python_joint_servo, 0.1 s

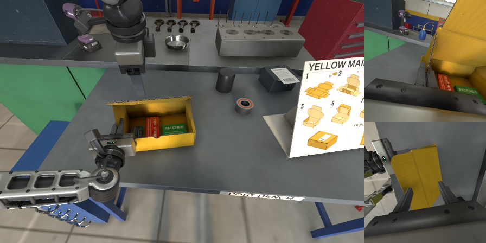R joints 121 -11 -119 69 125 -68 -28, 470 104 251, 17 3 -98, 98 10 17, 64. L joints 43 50 -96 118 -43 -84 107, 462 199 97, 99 12 -12, 12 -99 -1, 2. Torso joints 478. Base. Head 0 49. Camera 118 0 498, 66 0 -75, 0 -100 0
right.servo_j([2.120, -0.189, -2.080, 1.201, 2.174, -1.189, -0.493])
right.gripper.move(0.064)
left.servo_j([0.758, 0.864, -1.669, 2.067, -0.751, -1.460, 1.874])
left.gripper.move(0.002)
torso.move(0.478)
base.move(0.000, 0.000, 0.000)
head.move(0.000, 0.855)

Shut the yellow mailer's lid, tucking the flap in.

right.servo_j([2.113, -0.207, -2.081, 1.183, 2.170, -1.200, -0.497])
left.servo_j([0.757, 0.864, -1.668, 2.067, -0.750, -1.459, 1.878])
left.gripper.move(0.000)
